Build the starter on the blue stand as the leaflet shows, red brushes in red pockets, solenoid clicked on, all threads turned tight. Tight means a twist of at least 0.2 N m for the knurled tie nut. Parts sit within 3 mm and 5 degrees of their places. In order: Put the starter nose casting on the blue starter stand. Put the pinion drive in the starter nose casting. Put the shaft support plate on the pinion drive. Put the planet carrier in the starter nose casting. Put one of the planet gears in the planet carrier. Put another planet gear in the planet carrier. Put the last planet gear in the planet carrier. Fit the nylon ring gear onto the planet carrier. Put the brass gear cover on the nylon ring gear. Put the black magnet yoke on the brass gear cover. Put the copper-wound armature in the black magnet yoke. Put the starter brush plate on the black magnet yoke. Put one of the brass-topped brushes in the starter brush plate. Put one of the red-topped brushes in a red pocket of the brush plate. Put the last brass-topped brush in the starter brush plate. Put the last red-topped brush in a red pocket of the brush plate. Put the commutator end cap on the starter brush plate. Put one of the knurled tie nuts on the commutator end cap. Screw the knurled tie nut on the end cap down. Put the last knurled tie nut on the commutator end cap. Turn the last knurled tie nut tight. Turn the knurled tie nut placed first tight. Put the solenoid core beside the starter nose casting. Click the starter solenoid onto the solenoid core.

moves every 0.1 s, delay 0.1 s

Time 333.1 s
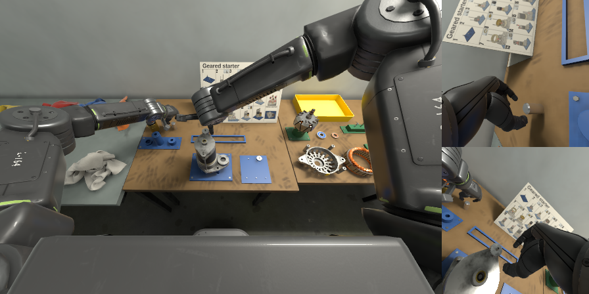C556 R491598338500600500504500600022t513516604i513563605m505536562r492534555l483533550e554516305 L435637385471593523437500422021t513484604i513437605m505463563r492466556l482467550e402558299 E500556

R518514498500478500500
R518513497500478500500
R519513497500478500500
R518513498500478500500
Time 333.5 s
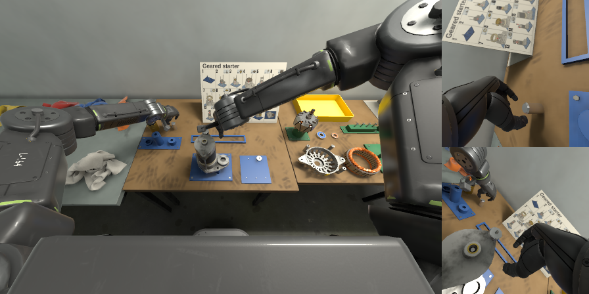C556 R497603337501600500477500597022t512516604i513563605m505536562r492534555l483533550e566520305 L435637385471593524437500422021t513484604i513437606m505463563r492466556l482467550e402559300 E500556

R518513498500478500500
R518513498500478501500e530514494
R518513498500478501500e532518493
R518513498500478500500e532519492
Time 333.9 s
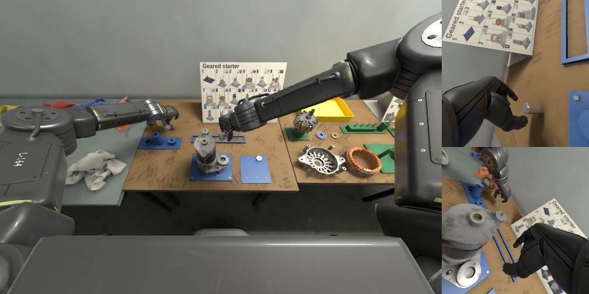C556 R503608337501600500451500587022t512516604i513563605m505536562r492534555l483533550e576523303 L435637385471593524437500422021t513484604i513437606m505463563r492466556l482467550e402559300 E500556

R518513499500478500500e527517492
R518513499500478500500e523514492
R518513498500478500500e517509493
R518513498500478500500e512503494
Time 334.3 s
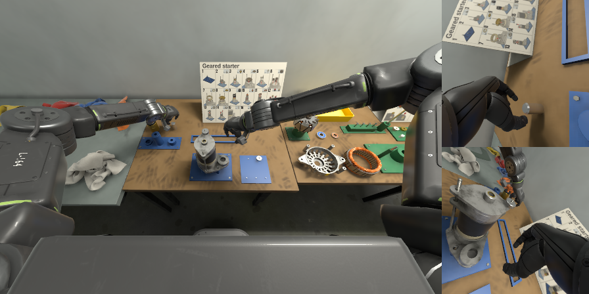C556 R509612337501600500429500571022t512516604i513563605m505536562r492534555l483533550e586529300 L435637385471593524437500422021t513484604i513437606m505463563r492466556l482467550e402559300 E500556

R518514498500478500500e506497496
R518514498500478500500e501494498
R518514499500478500500e504501498
R518513500501478500500
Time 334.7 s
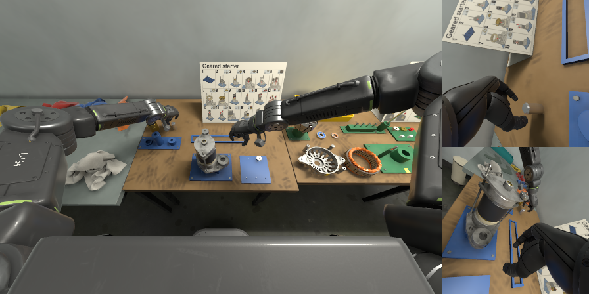C556 R516618336501600500413501549022t512516604i513563605m505536562r492534555l483533550e589530298 L435637385471593524438500422021t513484604i513437606m505463563r492466556l482467550e402559300 E500556

R518514498501478500500
R519514497500477500500
R519514497500477501500
R519514497500477501500
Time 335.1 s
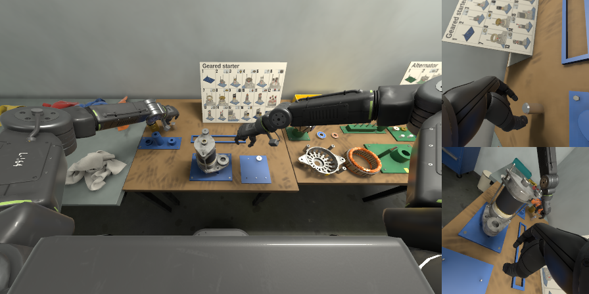C556 R522623336501600500403501524022t512516604i513563605m505536562r492534555l483533550e596539295 L435637385471593524437500422021t513484604i513437606m505463563r492466556l482467550e402559300 E500556

R518514497500477500500
R518514498500477500500
R518514498500478500500
R519514498500478501500
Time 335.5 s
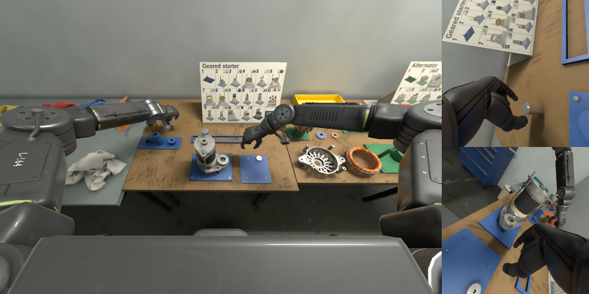C556 R529628336500600500400500496022t512516604i513563605m505536562r492534555l483533550e600551293 L435637385471593524437500422021t513484604i513437606m505463563r492466556l482467550e402559300 E500556

R519514498500478500500e495513502
R518514498501478500500e493511504
R518514499501478500500e490509507
R518514498500477500500e489511507
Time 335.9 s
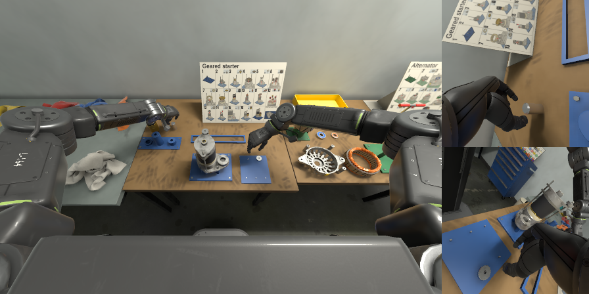C556 R535633335499600500405499470022t512516604i513563605m505536562r492534555l483533550e599556293 L435637385471593524438500422021t513484604i513437606m505463563r492466556l482467550e402559300 E500556

R518515499500478499500
R516516498500478499500
R513517498500483499500
R509517499
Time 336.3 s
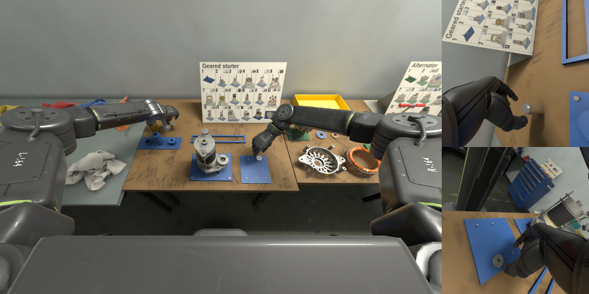C556 R541639335499600500416499445022t512516604i513563605m505536562r492534555l483533550e595560295 L435637385471593524438500422021t513484604i513437606m505463563r492466556l482467550e402559300 E500556

R505514499
R502510499
hold
hold
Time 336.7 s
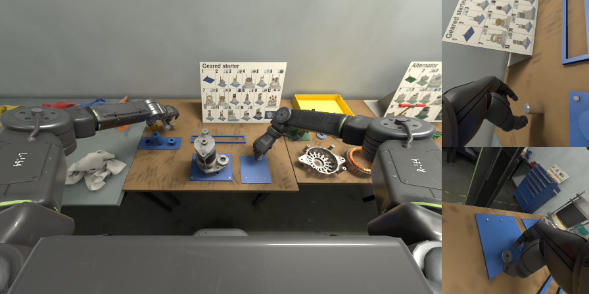C556 R543644335499600500419499441022t512516604i513563605m505536562r492534555l483533550e593564295 L435637385471593524438500422021t513484604i513437606m505463563r492466556l482467550e402559299 E500556

R500500499
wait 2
R500500499
R499504497
R498509496501499500500
R498512497
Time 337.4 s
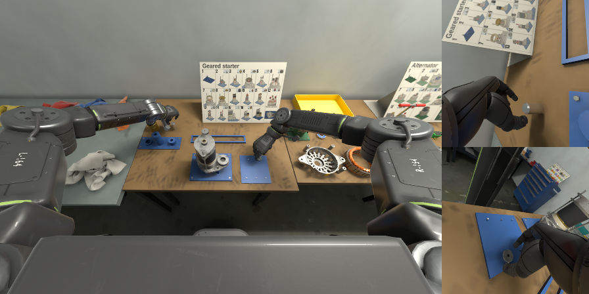C556 R543644335500600500419500441022t512516604i513563605m505536562r492534555l483533550e593564296 L435637385471593524438500422021t513484604i513437606m505463563r492466556l482467550e402559300 E500556

R499512498
hold
R500503499
hold
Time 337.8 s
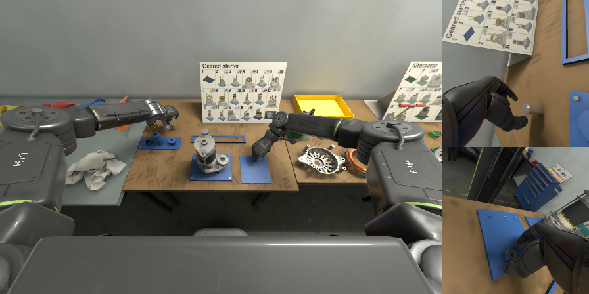C556 R543648334500600501420500440022t512516604i513563605m505536562r492534555l483533550e592567296 L435637385471593524438500422021t513484604i513437606m505463563r492466556l482467550e402559299 E500556

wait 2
R500500498499500500500t500505500i500495500
R500501498t500511500i500490500
Rt500503500i500498500
R500500499t501507499i501493499m500500498r500500499l500500499
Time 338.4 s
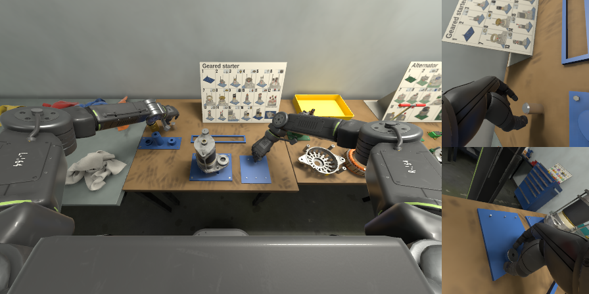C556 R542649334500600500420500440016t513520605i513559605m505536562r492534555l483533550e591567296 L435637385471593524438500422021t513484604i513437606m505463563r492466556l482467550e402559300 E500556

R500500499500501499500t501511497i502490497m500500497r500500497l500500498
hold
R500499499t501512497i501490498m500500497l501500498
R500496499r500500498l501500498
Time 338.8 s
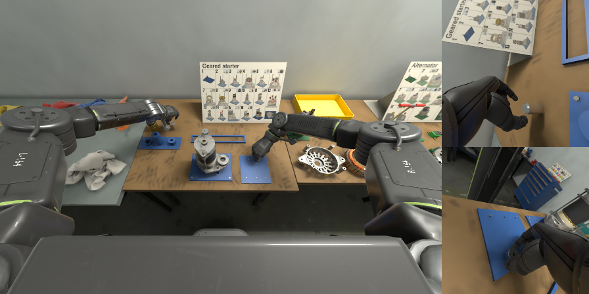C556 R543649334500600500419500441011t513522604i514556605m505536560r492534553l482533548e591567296 L435637385471593524438500422021t513484604i513437606m505463563r492466556l482467550e402559300 E500556

R500489499m500500497r500500498e501492502
R498479498i501490497r500500498l500500498e503487503
R489469495500499500500t501507498i501493498m501500497r500500498l500500498e505483501
R478461491500498501500t500504499i500496499r500500498e503480503
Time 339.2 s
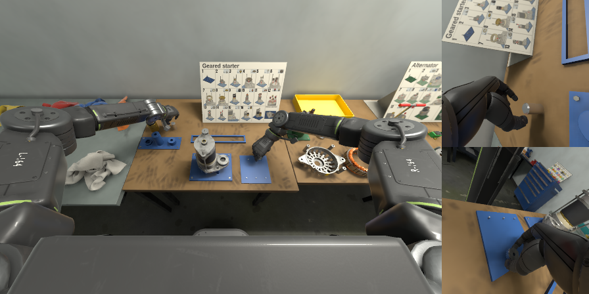C557 R542646334501600500419500441011t513523604i513556605m505537556r492534551l483533546e592564296 L435637385471593524437500422021t513484604i513437606m505463563r492466556l482467550e402559299 E500556

R467458487m500501499r500501499l500501499
R460458485500497500500t500506499i500494499
R456460484t501508498i501493498m500501500r499501499
R455460484499497500500t501509498i501492498m500500499l500501499e485482512
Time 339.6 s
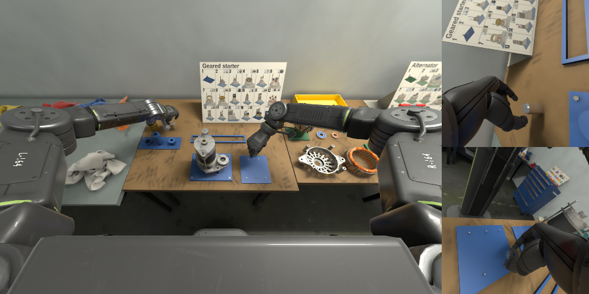C556 R532632331500600500421500439012t513522604i513557605m505537555r492534549l482534544e593557297 L435637385471593524438500422021t513484604i513437606m505463563r492466556l482467550e402559300 E500556

R455460483499497501500t501510498i502490497e484479512
R456460483499497501500t501511497i502489497m500500499r500501499
R456460483500497500500r500501499l500501499
R456459483500497500500t501512497i501489497m500501499r500501499
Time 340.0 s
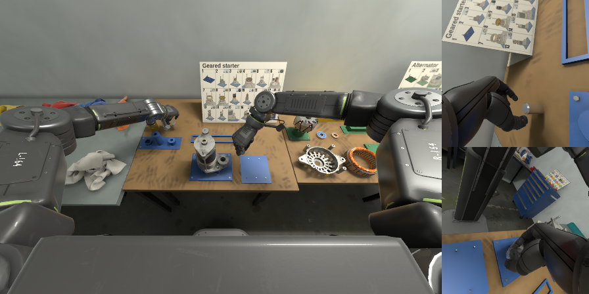C556 R516618325500600500423500436011t513523604i513556605m505537554r491535548l482534544e588549301 L435636385471593524437500422021t513484604i513437606m505463563r492466556l482467550e402558299 E500556

R455460483500497501500t501509498i501491498r500501499
R456460483500497501500t500508498i500492498e471479512
R456460483500497501500t500507499i500493499
R456462483t501508498i501491498
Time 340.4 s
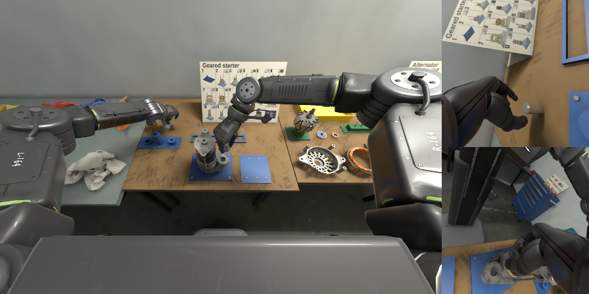C556 R500604320500600500426500433012t513523604i513556605m505538553r492536547l482535543e580542305 L435636385471593524438500422021t513484604i513437606m505463563r492466556l482467550e402558299 E500556

R459471484499498500500t501504499i501495499m500499501r500500501l500499501
R464482486499498500500t500504499m500499502r500499501
R477497491t500506499i501494498r500499502e479498505
R489507495t500506499l501500501
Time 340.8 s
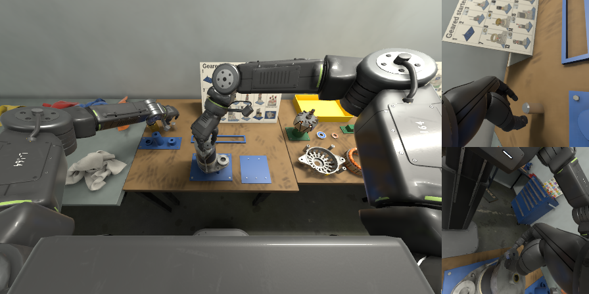C556 R486593315501600500428500431012t513522604i513556605m505537554r492536548l482535543e569537309 L435637385471593524438500422021t513484604i513437606m505463563r492466556l482467550e402559300 E500556

R498510498t500505499i500495499m500500501
R501507499m500500501
R502504499l500500501
hold
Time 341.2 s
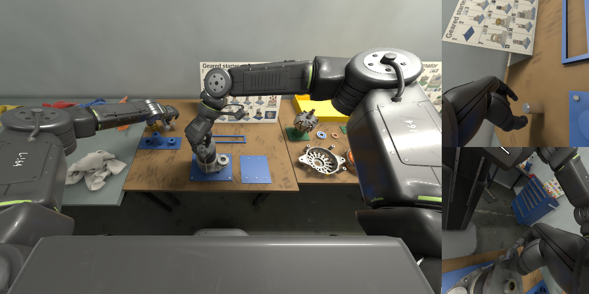C556 R482596314501600499428500431012t513522604i513557605m505537555r492535549l482535544e566538309 L435637385471593524438500422021t513484604i513437606m505463563r492466556l482467550e402559299 E500556

hold
hold
hold
R501499498501500502500
R502499498503499505500
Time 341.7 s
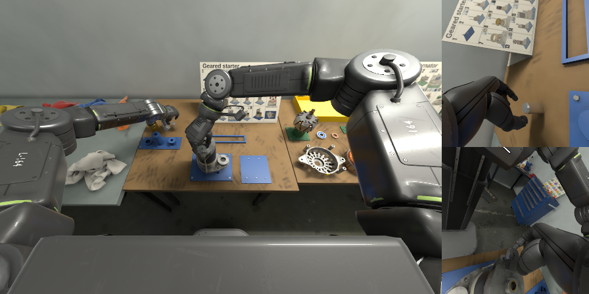C556 R483596314500600499428500431012t513522604i512557605m505537555r492535549l482535545e566538309 L435637385471593524438500422021t513484604i513437606m505463563r492466556l482467550e402559300 E500556

R502499498503499506500
hold
R502500499
R501503499
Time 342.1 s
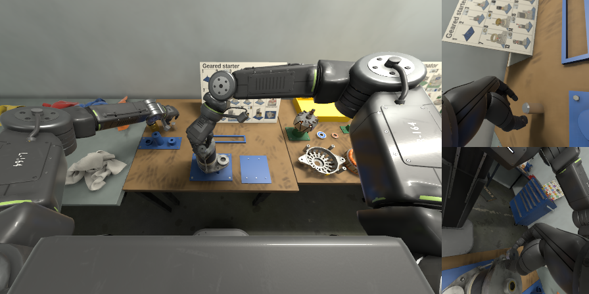C556 R483596314495600502428498430012t513522604i512557605m505537555r492535549l482535545e569539309 L435637385471593524437500422021t513484604i513437606m505463563r492466556l482467550e402559300 E500556

R501505499
R501506499
R501506498
R501507498
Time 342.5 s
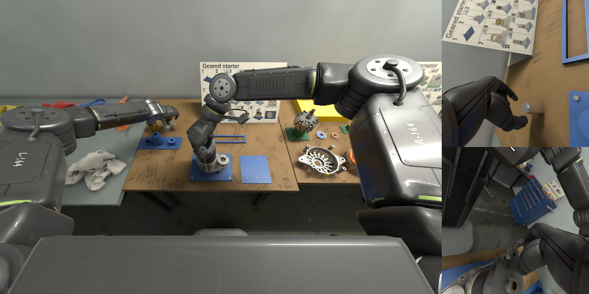C556 R483598314495600502429498430012t513522604i512557605m505537555r492535549l482535545e569540309 L435637385471593524438500422021t513484604i513437606m505463563r492466556l482467550e402559299 E500556

R501507498
R501507499
R500506499
R500505499
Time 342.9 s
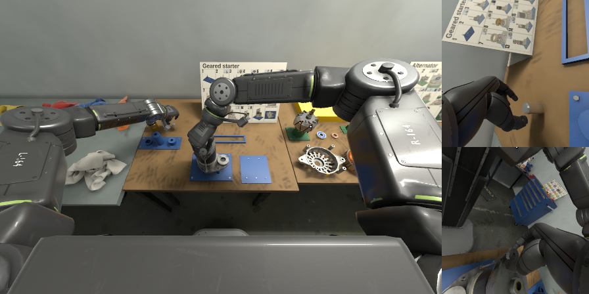C556 R483600314495600502429498430012t513522604i512557605m505537555r492535549l482535545e569542309 L435637385471593524437500422021t513484604i513437606m505463563r492466556l482467550e402559299 E500556

hold
R501501499
Rt499507498i501493498
Rt500509498i502492498l500500499
Rt500510498i502491498m500500499r500501499
Rt500512497i502488497m500501498r500501498l500500498
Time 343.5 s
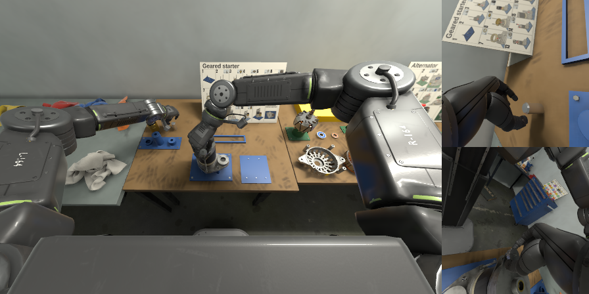C556 R483602314495600502429498430012t512522604i513556605m505537555r492535549l482535545e569542309 L435637385471593524438500422021t513484604i513437606m505463563r492466556l482467550e402559300 E500556

Rt500513497i501487496e502513500
Re504525499 Le501501500
Rm500500499e503532499
R500500499499500498500e500527499
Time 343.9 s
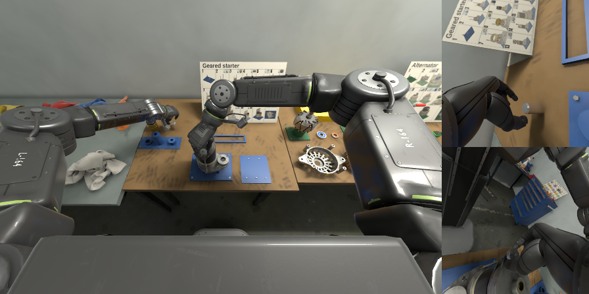C556 R483601314495600502429498430012t512522604i513555605m505538553r492536547l482534543e569546309 L435637385471593524437500422021t513484604i513437606m505463563r492466556l482467550e402559300 E500556

R500499500498501495500e493514501
R499499500498515495500
R499499500499535497500t501510498i502491498r500500499l500501500
R500499499500552499500t500506499i501495499
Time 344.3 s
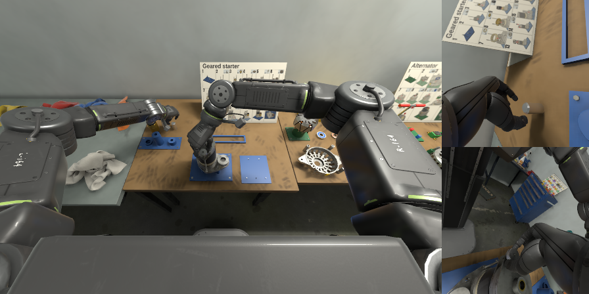C556 R483602314500600500422500438012t512522604i513555605m506538553r492536547l482535543e569552309 L435637385471593524438500422021t513484604i513437606m505463563r492466556l482467550e402559300 E500556

R501499499500559501500t500507499i501494499m500500501r500500501l501500501
R501499499500560501500t501508498i501492498r500500501
R500499499500560501500t502509498i501490497l501500500
R500500499500560501500t502510497i501488496r500500499
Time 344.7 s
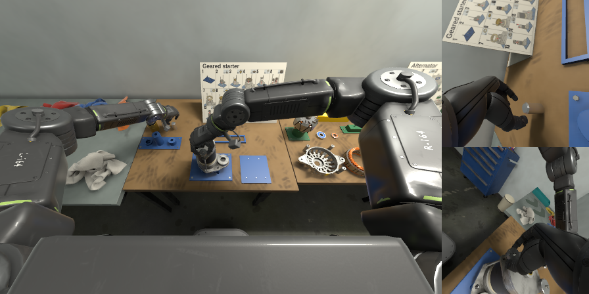C556 R483602314502600500400502503012t511523604i513557605m505538554r492536548l482535544e577544307 L435637385471593524437500422021t513484604i513437606m505463563r492466556l482467550e402559300 E500556

R500499499501561502500t502511497i501487496m500500499l500500499
R500499500502562502500t503512497i502486496e476509508
R500498500502562501500i502487496e461491511
R500498500501562500500e446467510
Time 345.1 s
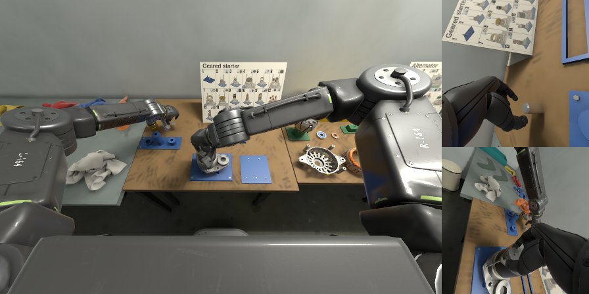C556 R482601314501600499429501570011t512523604i513556605m506538553r492536547l482535543e574543307 L435637385471593524437500422021t513484604i513437606m505463563r492466556l482467550e402558300 E500556

R500499500501561500500e433448504
R501499500501561499500e423436493
R501498500502561498500e420437483
R502498500502547498500e439455482
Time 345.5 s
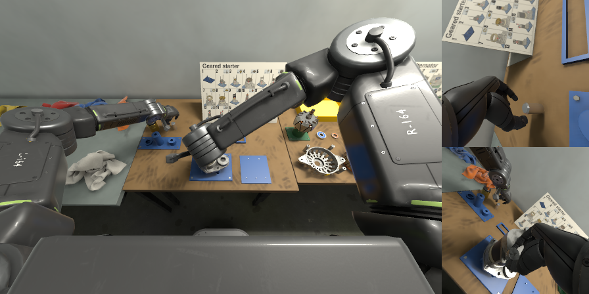C557 R482602314499600498495502600011t511523604i513556605m506538553r492536547l482535543e554528309 L435637385471593524438500422021t513484604i513437606m505463563r492466556l482467550e402559299 E500556

R502498500502527499500
hold
hold
hold
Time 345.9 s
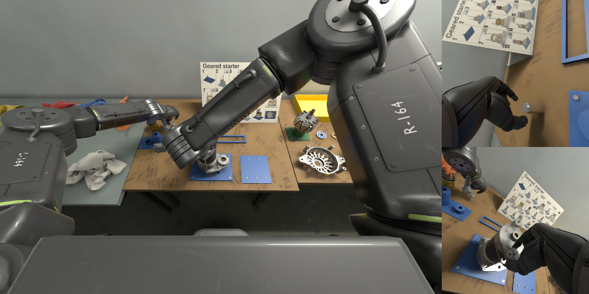C556 R482602314500600500527500596012t512523604i513556605m506538553r492536547l482535543e539517305 L435637385471593524437500422021t513484604i513437606m505463563r492466556l482467550e403559300 E500556

R501499499500500499500t502512497i501489497
R502499499500497499500t501506499i501495499
R502499499500480500500t500499500i500501500e512491498
R502499500500461500500e523483495
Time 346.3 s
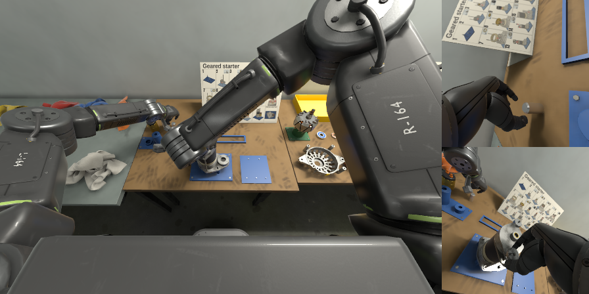C556 R483602314501600500525500597012t513522605i513556605m506538553r492536547l482535543e538517305 L435637385471593524438500422021t513484604i513437606m505463563r492466556l482467550e403559300 E500556

R502499499500447500500t500499500i500502500e532479493
R502499498500442500500t499499500i500503500e538484494
R501499498500441500500t499499499i500502500
R501499498500441500500t499499499e538493495
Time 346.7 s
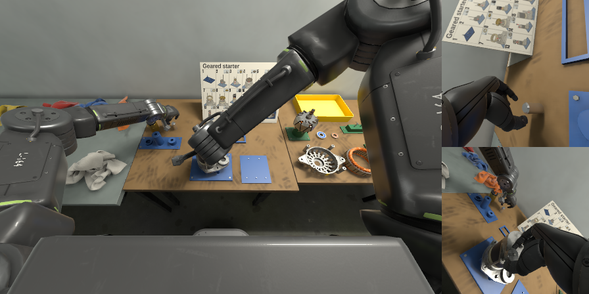C556 R482602315501600500464500593016t513519605i513558605m506538553r492536547l482535543e547511303 L435637385471593524437500422021t513484604i513437606m505463563r492466556l482467550e402559300 E500556

R501500498500441500500
R501499498500440501500e509481488
R501499498499440501500t500498500m500499503r500500501l500500501
R501498498499441501500t500499500i500501500m500500505r500499503l500499502
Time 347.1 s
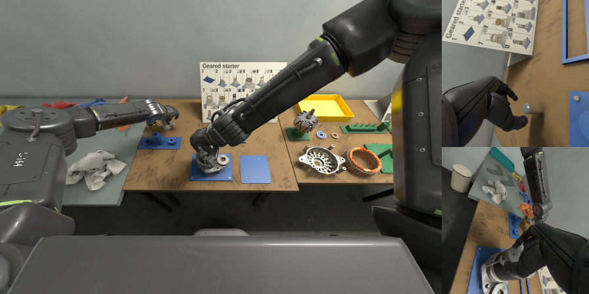C556 R482602314501600501411500546017t512518604i513559605m506538553r492536547l482535543e557507301 L435637385471593524438500422021t513484604i513437606m505463563r492466556l482467550e402559299 E500556

R501497499500441501500i499502500m500500505l500498505e464485490
R501497499500441501500m500500505r500498505l500499504e476504502
R503499498500441500500i500501501m500499504r500499504e491521514
R505501499499444499500m500499503r500499504e500531520 L502499499
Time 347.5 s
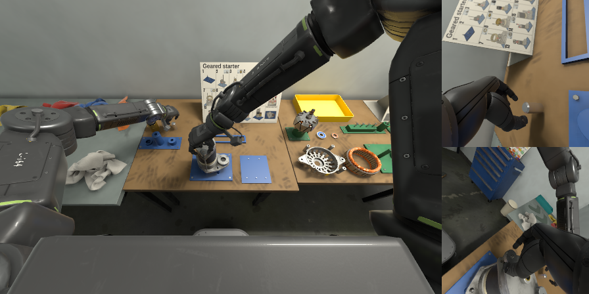C556 R482601314498600501403499476020t513516604i512560605m506537559r492534551l482533547e547501297 L435637385471593524438501422021t513484604i513437606m505463563r492466556l482467550e403559300 E500556

R505501500500461498500t499502500r500500502l500500501e502527517
Rl501499502e501516509
R501500499500494499500m500500501r500500501
hold
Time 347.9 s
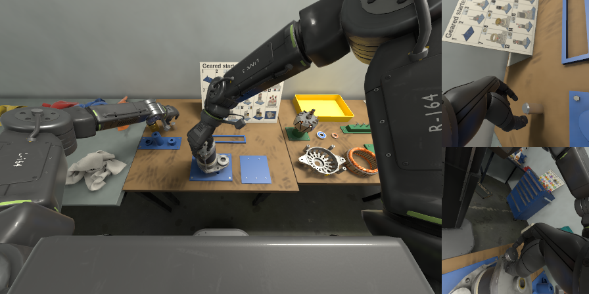C557 R482601314500600500422500437018t512518604i513561606m506536561r492534554l482533549e547509302 L435637385471593524438500422021t513484604i513437606m505463563r492466556l482467550e402559299 E500556

Rl500500501
Rt500502500i499496499m500500501r500500501
Rt500504500i499494499
Ri500494500
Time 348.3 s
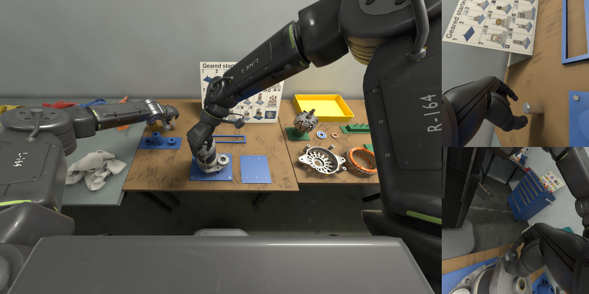C556 R482601314500600500423500437016t512519604i513559605m506536562r492534555l482533550e547509302 L435637385471593524438500422021t513484604i513437606m505463563r492466556l482467550e402559299 E500556

Rt500504500e504503502
Ri501498500
Rt501508498i501493498m500500498r500500498l500501498
Rt502513497i502488496m500500497l501500498
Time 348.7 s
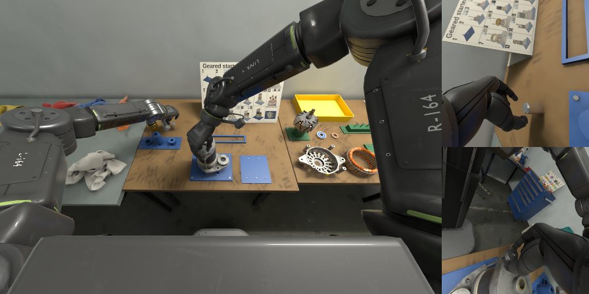C556 R482601314500600500422500437013t512520605i513556606m506536562r492534556l482533550e548510303 L435637385471593524438500422021t513484604i513437606m505463563r492466556l482467550e402559299 E500556

Rr500500497
R501499498500503500500t502514496i502487496m500500497l501500498
R501499499500520500500t501514496m500500497r500500498e513497499
R501499499500540500500t501512497i501490497r500500498l500500498
R501499499500554501500t500508499i500494499m500500497r500500498l500500498
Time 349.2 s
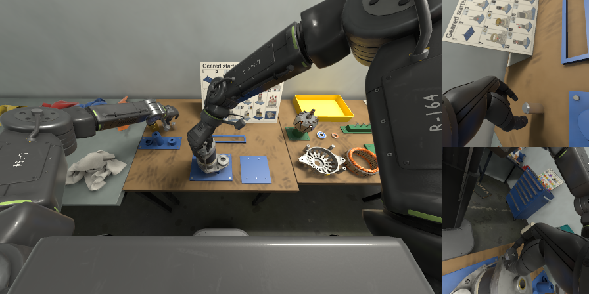C557 R482602314500600500418500443012t513521604i513555605m506536558r492534552l483533547e549510302 L435637385471593524438500422021t513484604i513437606m505463563r492466556l482467550e402559299 E500556

R501499499501559501500t502509498i501492498r500500498
R501499499501560500500t503511498i501491498m500500497r500500498l500500498
R501499500500560500500t503513497i501489497r500500498
R500499500500560500500t504514496i501488496m500501498l500501499e483488490
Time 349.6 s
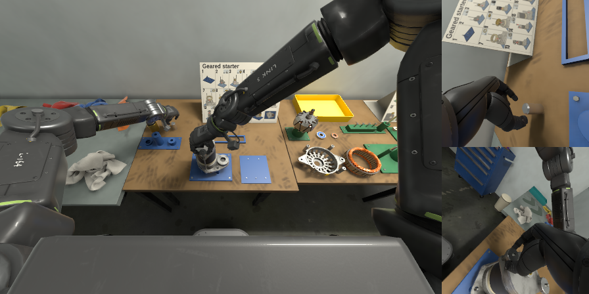C556 R482602314500600500400500508012t511521604i513555605m506536555r492533550l482533545e552503298 L435637385471593524438500422021t513484604i513437606m505463563r492466556l482467550e402559300 E500556

R501499500501560500500t504515496r499501498l500501499e488501500
R501500499501560500500e495517512
R502500499500559499500l500501499e500534523
R502500499500559499500r500501499e497546527
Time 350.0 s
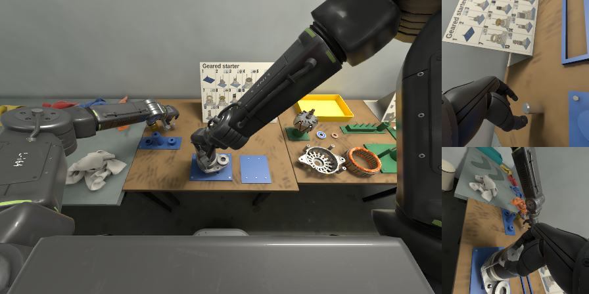C556 R482602315499600500432499573013t512520604i513553605m506537553r492534548l482534544e548501298 L435637385471593524438500422021t513484604i513437606m505463563r492466556l482467550e402559300 E500556

R502499499499560499500
R501499498500560499500e471532514
R501499498500557499500e462517504
R500499498501539500500
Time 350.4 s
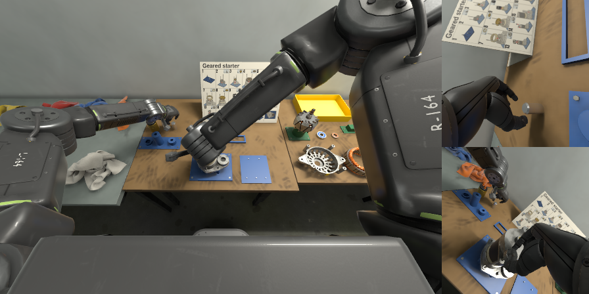C556 R483601315500600499498501600012t513521604i513554605m506537553r492535547l482535543e544514304 L435637385471593524438500422021t513484604i513437606m505463563r492466556l482467550e402559300 E500556

R500499498501520500500
hold
hold
hold
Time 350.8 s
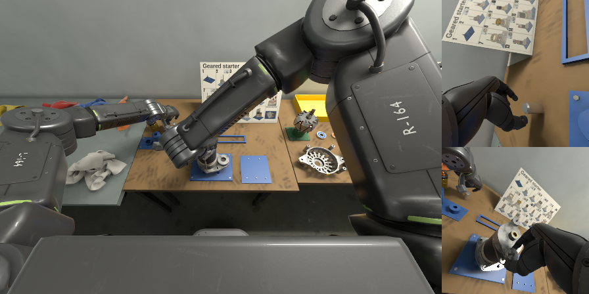C556 R483602314500600500533500595012t513521604i513554605m506537553r492535547l482535543e537516305 L435637385471593524438500422021t513484604i513437606m505463563r492466556l482467550e403559300 E500556

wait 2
Rt501507499i501494499r500501500
Rt500499500i500499500r500500499
Ri500501500r500499500
R501500499t500498500i500501500r500499500
Rt500498500i500502500
Rt501497500i500502500r500501500
Ri500503500
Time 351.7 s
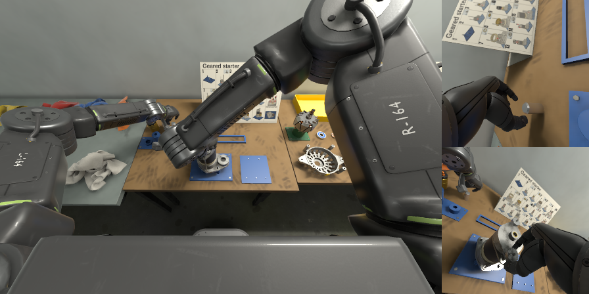C556 R483602314500600500532500595016t512519604i512557605m506537553r492534547l482535543e537517305 L435637385471593524438500422021t513484604i513437606m505463563r492466556l482467550e402559300 E500556

Rm500499503r500500502l500500502
Ri500502500m500499506r500499505l500499503
Rt499500500m500499506r500499504l500498505
R501499499500489500500i500501500m500500505
R501499499500469500500m499500504r500500502l500500503
